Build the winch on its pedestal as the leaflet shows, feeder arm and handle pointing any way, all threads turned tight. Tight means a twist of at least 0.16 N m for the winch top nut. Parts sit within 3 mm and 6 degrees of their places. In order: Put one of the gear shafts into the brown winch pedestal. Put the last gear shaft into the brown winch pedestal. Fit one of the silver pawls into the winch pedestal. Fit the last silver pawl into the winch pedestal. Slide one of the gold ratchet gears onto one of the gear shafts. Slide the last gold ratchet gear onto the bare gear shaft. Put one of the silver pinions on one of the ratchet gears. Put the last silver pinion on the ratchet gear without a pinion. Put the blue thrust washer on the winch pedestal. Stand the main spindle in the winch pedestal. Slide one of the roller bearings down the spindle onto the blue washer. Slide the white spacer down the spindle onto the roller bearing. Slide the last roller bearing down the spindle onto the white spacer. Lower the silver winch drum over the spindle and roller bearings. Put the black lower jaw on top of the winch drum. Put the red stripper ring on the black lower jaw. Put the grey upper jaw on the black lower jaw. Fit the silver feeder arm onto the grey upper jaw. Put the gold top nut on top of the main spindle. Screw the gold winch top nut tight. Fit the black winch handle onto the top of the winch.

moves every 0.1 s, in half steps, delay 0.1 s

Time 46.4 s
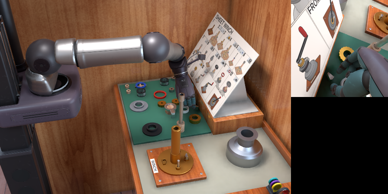C535 R546733562522595521507520402013t515527624i515566625m506544574r490540566l479539560e504637506

R508522499501502506500
hold
R500504498
hold
Rt500505500i500496500
hold
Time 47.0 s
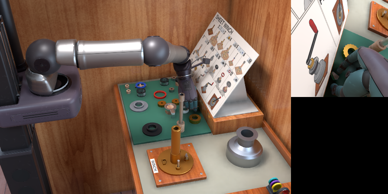C535 R547736562520596521505521402011t515528624i515566625m506544574r490540566l479539560e504639507

Rt500505500i500495500
Rt500504500i500495500
Rt500504500i501495500
Rt500504500i501495500
Rt500504500i501495500
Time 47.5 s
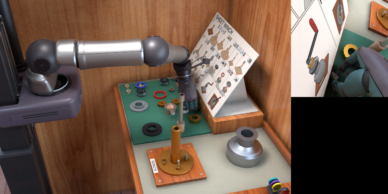C535 R547736562520596521505521402001t515535624i516558626m506544574r490540566l479539560e504639507

Rt500501500i500497500
Rt500504498i500495498m500500499r500500499l500500499
Rt501506498i501495498m500500497r500500497l501500497
Rt501508498i501493498
Rm500500497r500500497l501500497
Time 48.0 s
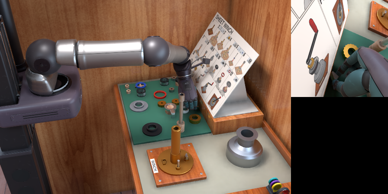C535 R547736562520596521505521402000t515537624i516557626m506544572r490540564l479539557e504639507

Rm500500497r500500497
Rm500500497l500501498
Ri501492497m500500497r500501497l500501498
Rm500500497
Rm500500497r500501498l500501498
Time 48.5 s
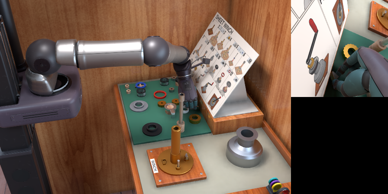C535 R547736562520596521505521402000t515537624i516556626m506544567r490541560l479540554e504639507

Rt500508498r500501498
R499498496m500501498
Rr500501499
Rt501508497l500501499
Ri501492497m500500499r499501499
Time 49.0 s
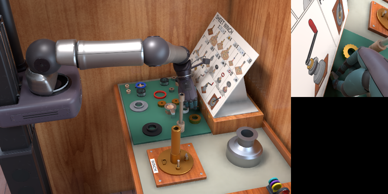C535 R547736562520596521505521402000t515537624i516556626m506545565r490542558l478541552e504639507

hold
Ri501491497m500500499r500501499
Rt501509498
R498496498m500500499l500500499
R494480497r500500499
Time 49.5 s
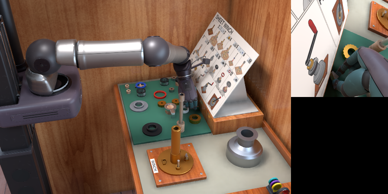C535 R547736562520596521505521402000t515537624i516556626m507545563r490543557l478542551e504639507

R485462494t502509497i502490497
R455450488500504500500
R420452482500506500500i502489496
R386462475500508500500t501509497e499464460
R369472471500508500500e497470457
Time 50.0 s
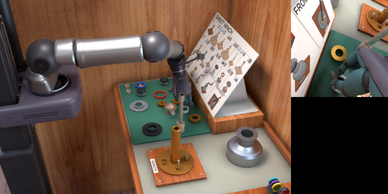C535 R536728560520596521503521402000t515537624i516556626m507545563r490543556l478542551e504631501

R361488466500510500500e498484466
R361506466500510502500e499496476
R373524466e500506484
R391536470500504502500e501520492
R422540476
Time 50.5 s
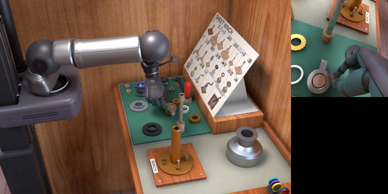C535 R508730553521596520497521402000t515537624i516556626m507545563r490543556l478542551e504630496

R451536486
R477524491
R488512497
hold
hold
